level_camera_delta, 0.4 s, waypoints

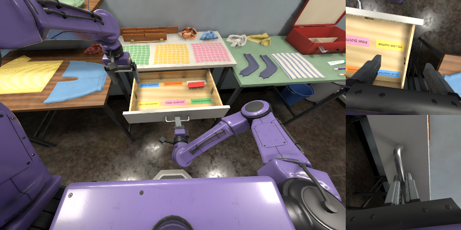R 26 562 314, -7 20 98, -2 -98 20, 12. L -218 375 426, 0 100 0, -100 0 -3, 94. Base. Camera 599, 0 85 53, 100 0 0

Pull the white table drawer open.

R501501476500500500496 L500500500 B500500500
